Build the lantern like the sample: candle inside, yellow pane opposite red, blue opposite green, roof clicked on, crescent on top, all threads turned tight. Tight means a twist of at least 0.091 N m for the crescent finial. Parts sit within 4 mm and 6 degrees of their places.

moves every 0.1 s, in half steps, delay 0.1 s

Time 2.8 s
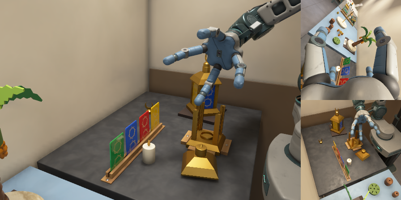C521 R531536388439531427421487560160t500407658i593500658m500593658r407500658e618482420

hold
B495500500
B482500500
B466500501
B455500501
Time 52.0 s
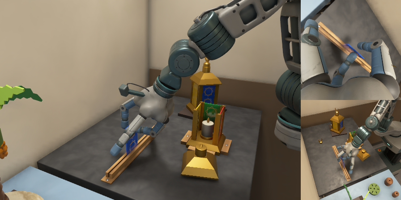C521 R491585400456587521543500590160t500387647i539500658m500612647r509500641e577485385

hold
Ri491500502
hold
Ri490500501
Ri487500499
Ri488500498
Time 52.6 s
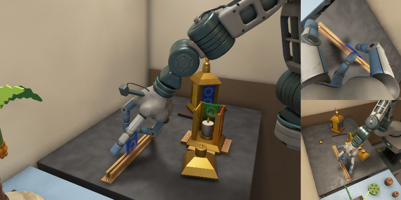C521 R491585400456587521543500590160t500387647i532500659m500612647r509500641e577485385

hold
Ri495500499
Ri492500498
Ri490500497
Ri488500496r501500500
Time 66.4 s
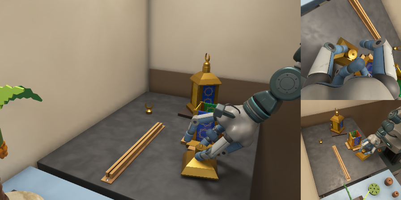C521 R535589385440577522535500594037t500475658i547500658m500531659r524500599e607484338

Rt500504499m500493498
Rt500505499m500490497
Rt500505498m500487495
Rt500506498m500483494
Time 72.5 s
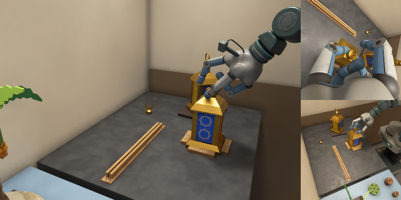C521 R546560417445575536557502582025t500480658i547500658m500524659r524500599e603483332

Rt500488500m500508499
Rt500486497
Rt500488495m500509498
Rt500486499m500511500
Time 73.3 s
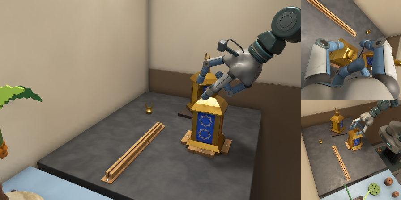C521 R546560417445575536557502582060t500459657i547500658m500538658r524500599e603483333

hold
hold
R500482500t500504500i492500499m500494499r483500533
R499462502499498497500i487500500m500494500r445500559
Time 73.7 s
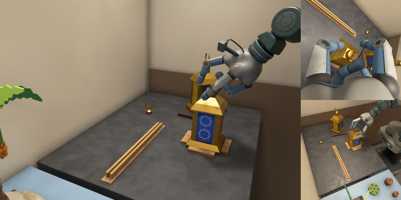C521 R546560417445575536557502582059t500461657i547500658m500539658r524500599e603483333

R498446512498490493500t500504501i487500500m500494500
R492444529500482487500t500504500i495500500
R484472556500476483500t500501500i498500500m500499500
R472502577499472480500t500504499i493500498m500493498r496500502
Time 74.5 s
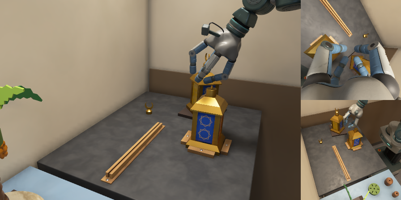C521 R539552436453586521532493595033t500472656i526500655m500524655r477500655e594484358

R453524576501470481500
R450526573501470481500i501500500
R444526571501470481500m500501500r499500500
R439526567500470483500
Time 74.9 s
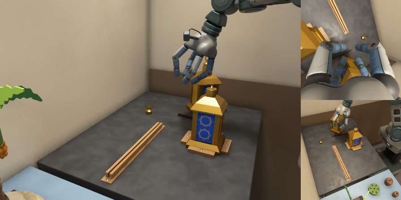C521 R530558452463592512508491599043t500469658i531500658m500531658r469500658e584490383

R432524562500472483500
R430524557502472482500
R431524549502472482500
R432522541501474485500e447556598
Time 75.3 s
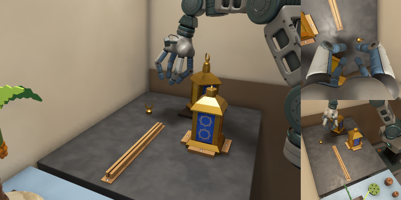C521 R518562464474596505489492599044t500469658i531500657m500532658r468500658e572500405

R438528535501476485500
R447540529501476485500
R452548521499476485500
R464560517499476485500
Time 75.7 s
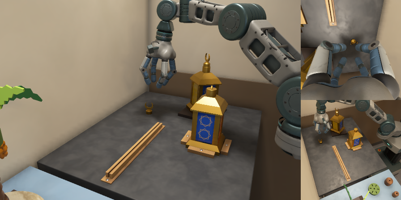C521 R504570473487599501467494594044t500469658i531500657m500532658r468500658e562512424

R474568514500476487500
R480560503500478487500
R491546501502482490500
R497526501
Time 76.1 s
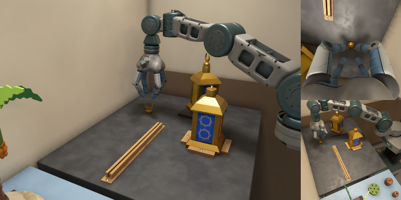C521 R499583476498600499451500587044t500469658i531500657m500532658r468500658e555525432

R498510499
R498500499500500500500
hold
hold
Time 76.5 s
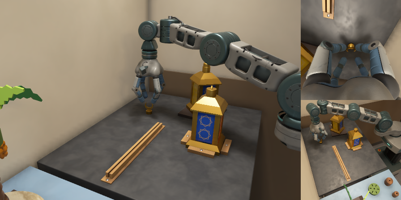C521 R499586476500600500448500585044t500469658i531500657m500532658r468500658e553530433

hold
hold
R500520500t500505500i496500500m500495500r505500500
R502542501t500509497i487500495m500486495r514500495
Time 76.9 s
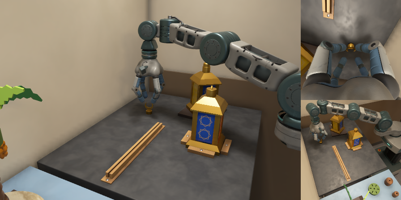C521 R499586476500600500448500585044t500469658i531500657m500532658r468500658e553530433

R500554500t500503500i496500500m500496500r504500500
R500550500t500510496i486500494m500485494r515500494
R500540500t500498501i504500502m500503502r497500502
R502530501m500505502r495500502
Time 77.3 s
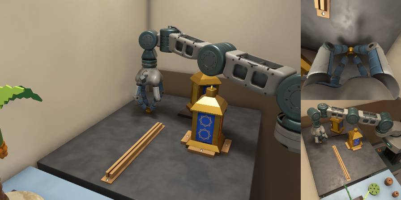C521 R499596476500600500448500585026t500476656i522500655m500522655r478500655e552540433

R500516500
R500506500t500498501
Ri501500501
hold
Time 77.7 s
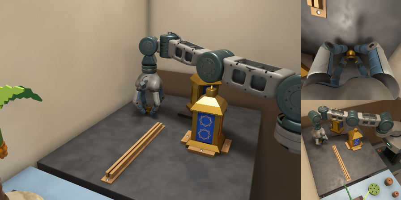C521 R499600476500600500448500585034t500473657i527500657m500526657r474500657e552544433

hold
Rt500505500i495500500m500496500r504500500
hold
Rt500505500i495500500m500495500r505500500
Rt500505500i495500500m500495500r505500500
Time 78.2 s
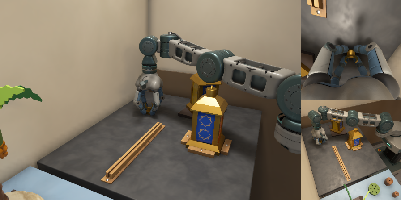C521 R499600476500600500448500585027t500477657i523500658m500523657r477500657e552544433

Rt500505500i495500500m500496500r505500500
Rt500500499i499500500m500501500r505500500
Rt500504498i494500497m500494498r505500498
Rt500508496i488500494m500488494r510500494
Rt500511495i483500491m500484492r514500492
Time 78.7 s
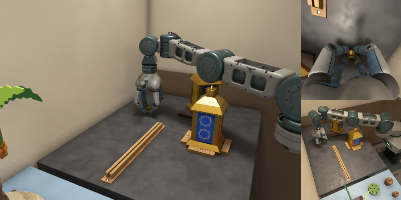C521 R499600476500600500448500585022t500480657i522500658m500521658r480500658e552544433

Ri484500492
hold
hold
R501480498500492500500
R505458493500484500500
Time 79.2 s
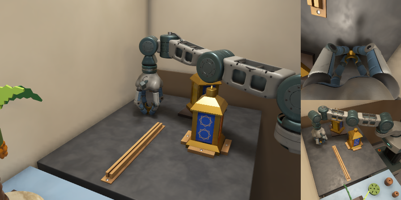C521 R499600476500600500448500585020t500480657i521500657m500520657r481500657e552544433

R516442480500476500500
R528438465500470500500
R537442452500464500500
R544446444500462500500
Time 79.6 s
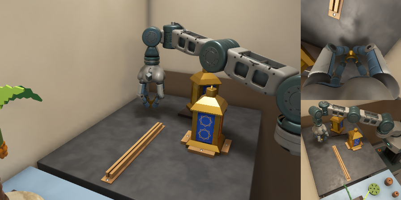C521 R502590473500600500435500576020t500480657i521500657m500520657r481500657e553534430

R549450441498462499500
R550452440499462497500e525448439
R551452438499462497500e528446429
R549452435499462497500e531448428
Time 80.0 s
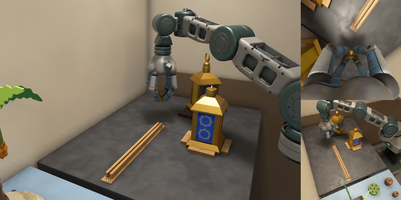C521 R512579461499600501416499555020t500480657i521500657m500520657r481500657e558523420

R550454440499462497500e533446433
R550454440499462497500e536446432
R549452437498462499500e539446429
R551450438498462499500e541446428
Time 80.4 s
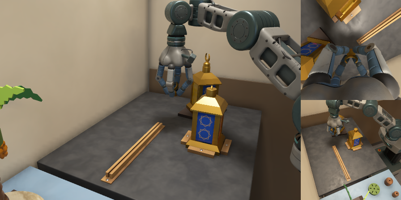C521 R521570450500600501406499533020t500480657i521500657m500520657r481500657e566513405

R550452440499462497500e538450425
R548454439499462497500e540452427
R548452439499462497500e538448431
R549454441499462497500e539452435
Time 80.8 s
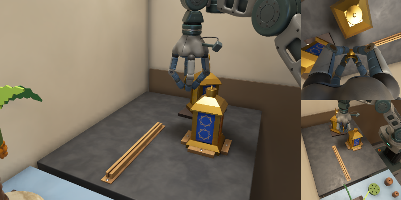C521 R531560437500600500400500506020t500480657i521500657m500520657r481500657e574503389

R547456443498464499500e539452435
R546458444500466500500e537456439
R539478452498472499500e531476450
R528490464499478497500e525490460
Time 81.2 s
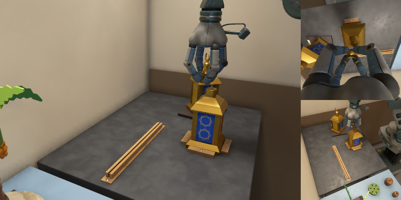C521 R542549423499600501403500476020t500480657i521500657m500520657r481500657e583494375

R516500480499488497500e515500478
R507500494e505502493
Re500502500
R499500502500500500500
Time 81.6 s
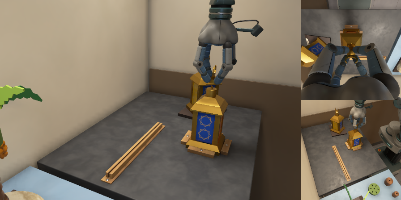C521 R546548418500600500406500466020t500480657i521500657m500520657r481500657e587492370

hold
R500500500t500509496m501485493
Ri484500492m501485493
Rm501485493
R498502499m501485493
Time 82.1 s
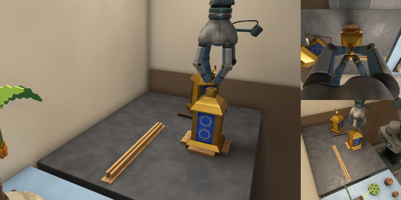C521 R546548418500600500406500466020t500480657i521500657m500520657r481500657e587492370

R498504499499502502500m501485493
R498504499m501485493
R498504499m502485493
R498508499m502485493
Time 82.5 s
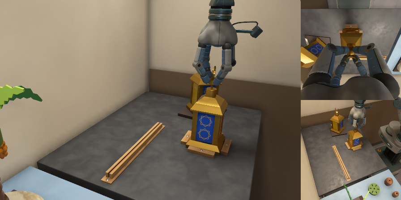C521 R546549418499600500406500467020t500480657i521500657m500520657r481500657e587493370

R500510500m502485493
R502510501m502485493
R500510500m502485493
R500510500m502485493
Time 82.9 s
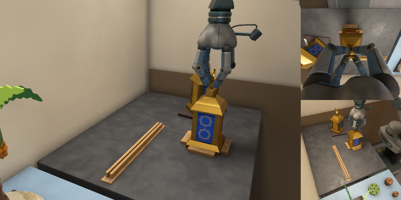C521 R546551418499600500406499467020t500480657i521500657m500520657r481500657e587495371

R500508500m502485492
Rm502485492
Rm502485492
Rm502485493
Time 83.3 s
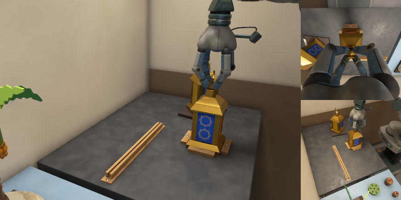C521 R546552418499600500406499467020t500480657i521500657m500520657r481500657e587496371

Rm502485493
R500504500498504499500m502485493r514500493
R500504500498516499500t500510496i483500492m502484492
R500504500500534500500m502484492
R500504500500566500500m502484492
R500504500498592499500m502484492
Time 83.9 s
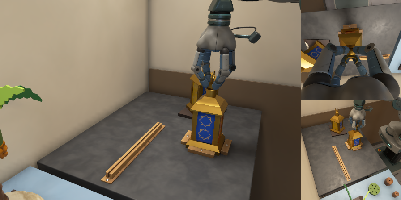C521 R546552418499600500402499479020t500481657i520500657m500520657r481500657e588496370

R500504500498606499500m502484492r515500493
R500504500500610500500m502484492
R498504499500610500500m502484492
R498504499500610500500m502484492
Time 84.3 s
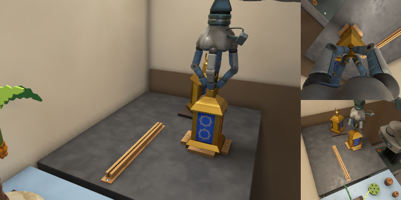C521 R546552418499600500412500548020t500481657i521500657m500520657r481500657e589495367

R497504501498610499500m502484492
R497504501498608499500i483500491m502484492r515500492
R497504501500608500500m502484492
R497502501500610500500m502484492
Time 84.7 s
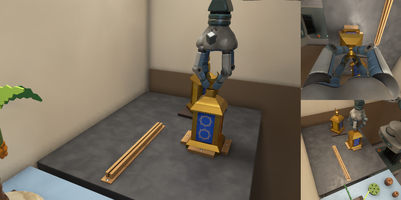C521 R546552418499600499464501593020t500480657i521500657m500520657r481500657e590494363

R497504501500610500500m502484492e495492490
R497504501500610500500m502484492
R499502502500608500500m502484492
R499504502498608499500i483500492m502484492
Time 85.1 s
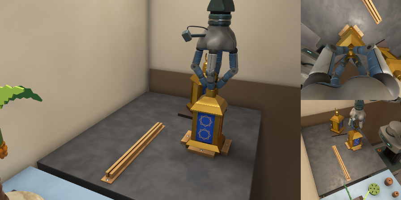C521 R546552418499600500549501587020t500480657i520500657m500520657r481500657e589492360

R499504502498610499500m502484492
R499504502500610500500m502484492
R499504502500610500500m502484492
R499504502498602499500m502484492
